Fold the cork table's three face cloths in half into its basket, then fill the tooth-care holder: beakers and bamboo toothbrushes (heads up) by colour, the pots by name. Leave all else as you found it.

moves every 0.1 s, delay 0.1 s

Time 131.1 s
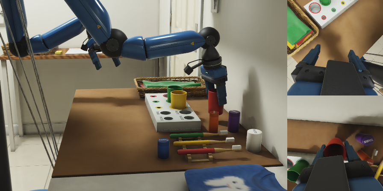C517 R566599559520598508538500408060e475547552 L463582625540582459429499429094e365562638

R492491529500494501500
R491494529500494501500
R491495529500494500500
R491496530500494500500
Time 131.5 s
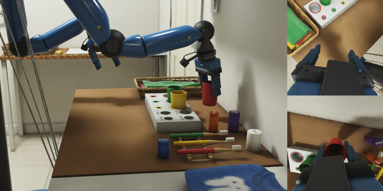C517 R563595571518598510547500412060e473548556 L463582625540582459429499429094e365562638

R491497530500494500500
R491498530501493500500
R491498530501493500500
R490498530500493500500
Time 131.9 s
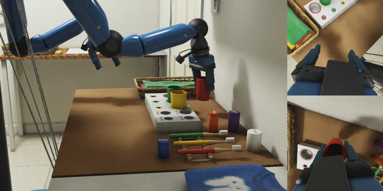C517 R559594585517598512556500417060e471549560 L463582625540582459429499429094e365562638

R489499529500493500500
R489499529500493500500
R488499529500492500500
R485499527500492500500
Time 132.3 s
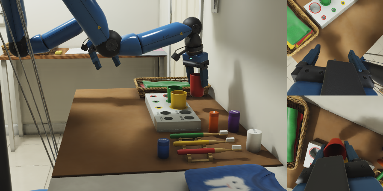C517 R554594598516598513564500423060e470549565 L463582625540582459429499429094e365562638

R481500525501491500500
R478500521501491500500
R475500517500492500500
R472501513500492500500
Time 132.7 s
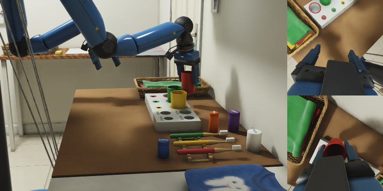C517 R545594608514598515574500433060e465551568 L463582625540582459429499429094e365562638

R471502509500492501500
R474504504500494501500
R478505502500496500500
R484505500500498500500
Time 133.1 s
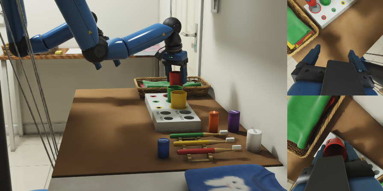C517 R533595611513598517580500440060e457554567 L463582625540582459429499429094e365562638

R490504499500499500500
R495502500
hold
R500500500
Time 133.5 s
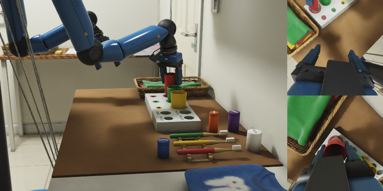C517 R529597611512598517581500442060e453556565 L463582625540582459429499429094e365562638

hold
R500500499
R500501499
R500503499
R500505499
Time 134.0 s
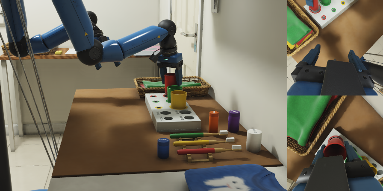C517 R530597611512598517581500442060e453556565 L463582625540582459429499429094e365562638

R499505500
R499505500
R500505500
R500504500
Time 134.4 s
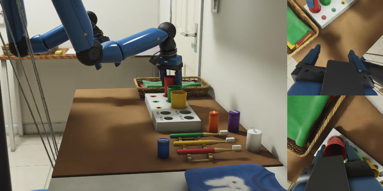C517 R529600611512598517581500442060e452556565 L463582625540582459429499429094e365562638

R500504500
R500505500
R500505500
R500504500
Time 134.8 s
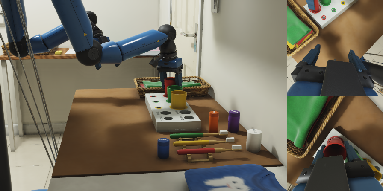C517 R530602611512598517581500442060e452557565 L463582625540582459429499429094e365562638

R500504500
R500505500
R499505500
R499505500
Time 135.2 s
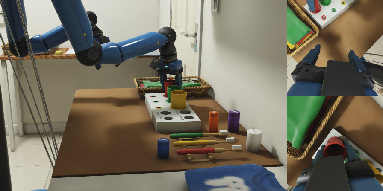C517 R530604611512598517581500442060e452557565 L463582625540582459429499429094e365562638

R500505500
R500504500
R500505499
R500500500
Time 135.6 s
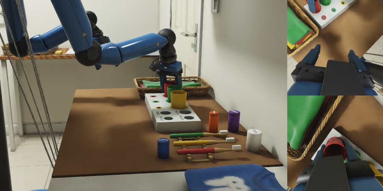C517 R529606611513598517581500442060e452557565 L463582625540582459429499429094e365562638

hold
hold
hold
hold
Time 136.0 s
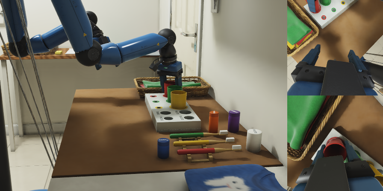C517 R530606611512598517581500442060e452557565 L463582625540582459429499429094e365562638

hold
R500500500500500500512
R500500499
hold
hold
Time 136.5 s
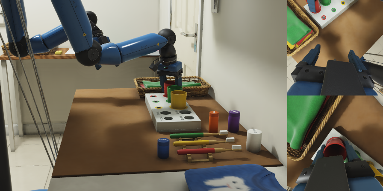C517 R529606611513598517581500442061e452557565 L463582625540582459429499429094e365562638

hold
hold
R500494500
R500487500
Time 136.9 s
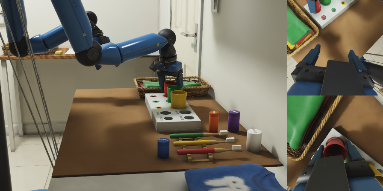C517 R529606611512598517581500442072e452557565 L463582625540582459429499429094e365562638

R500478500
R500472500
R500475499500506501500
R501482496500513502496
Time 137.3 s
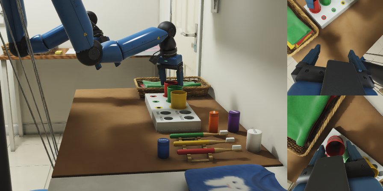C517 R530597611513598517581500442072e453556565 L463582625540582459429499429094e365562638

R502488492500516502500
R503492487500518502495
R503495483501519502500
R503496481501519502497
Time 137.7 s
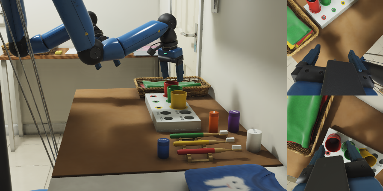C517 R530591608514598514566502424067e454556565 L463582625540582459429499429094e365562638

R503496479500518502500
R504497477500518502500
R504498476500518502500
R504498475500518502496
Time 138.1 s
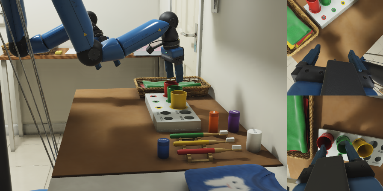C517 R532589598514598511541504409064e453556563 L463582625540582459429499429094e365562638

R504498476500519502500
R503499477500519502500
R503499479500518502500
R503499479501518502496
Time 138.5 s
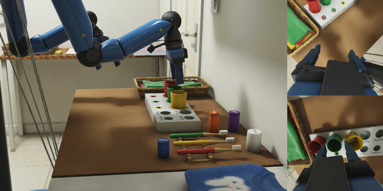C517 R534589588514599507514506401060e454557560 L463582625540582459429499429094e365562638

R504499479501519501500
R503499479500518501500
R503499478500518502500
R504499477501519502497
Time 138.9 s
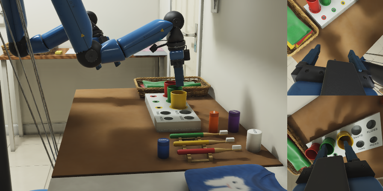C517 R535589578513599505485507401056e454557558 L463582625540582459429499429094e365562638

R504500477501519501500
R503500477501518501500
R503500476501518502500
R503499476500518502496
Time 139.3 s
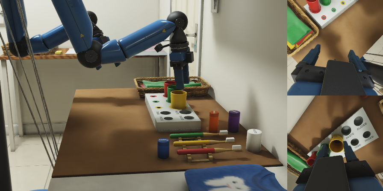C517 R537589568512599503458508410053e455557555 L463582625540582459429499429094e365562638

R503499477500518501500
R503500477501519501500
R503500477501519502500
R502499477501518502497
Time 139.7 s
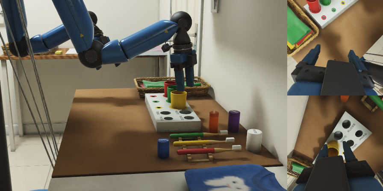C517 R538588558510600501434507425049e457556553 L463582625540582459429499429094e365562638

R502499477500518501500
R503500478500518501500
R503500478501518502500
R502500478500519502497
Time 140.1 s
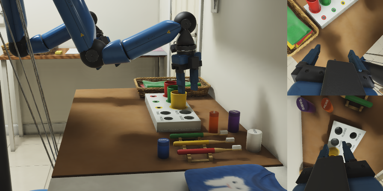C517 R540588546507600500414506450046e460555549 L463582625540582459429499429094e365562638

R501500478500519502500
R502499479500518502500
R502500479499518502500
R501501479499518502497
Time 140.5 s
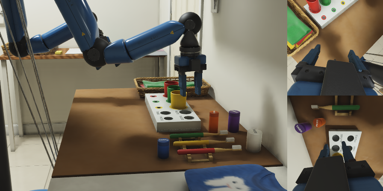C517 R540588538504600499404504473043e462554547 L463582625540582459429499429094e365562638

R501500479499518501500
R501500479499519501500
R501501479500519502500
R501501479500518502497
